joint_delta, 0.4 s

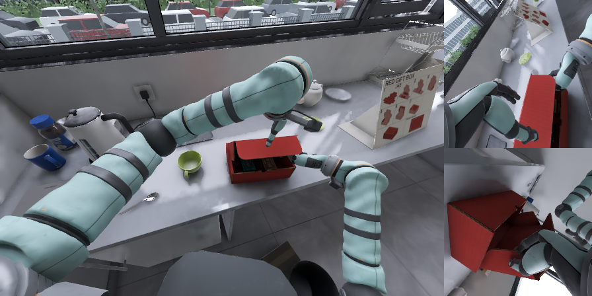R joints 16 14 11 115 95 -81 -99, 514 -184 980, 93 25 -27, -24 97 5, 0, tips 13 34 103, 18 44 105, 3 46 105. L joints 84 14 -46 95 95 -132 104, 463 -89 1082, -5 8 -100, -92 38 7, 62, tips 13 -2 105, 17 -76 106, 4 -76 105. Torso joints 258. Base. Head 8 42. Camera 131 10 1383, 66 10 -75, 14 -99 -2

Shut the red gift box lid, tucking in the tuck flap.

R502501499501498499503500t504512495i499490496m500499500 L496495452463441512636501t500500500i500500500m500499500 B500500500 E499500
